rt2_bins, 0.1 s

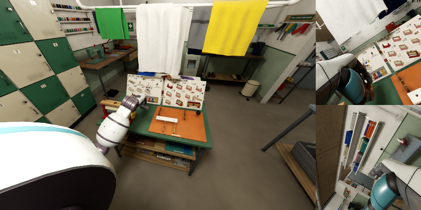R 396 -562 411, 91 39 15, 39 -92 3, 119, tips 21 -14 152, 30 130 154, 6 130 155. L 603 557 205, 36 18 -92, -79 -46 -40, 18, tips 21 -38 153, 31 -76 155, 5 -76 155. Base. Head 37 39. Camera 133 52 749, 62 47 -63, 61 -79 0

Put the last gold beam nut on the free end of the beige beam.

0 128 128 128 128 128 128 0 128 128 128 128 128 128 128 128 128 120 144 134 122 135 137 249 128 128 128 128 128 128 128 128 128 128 128 128 128 128
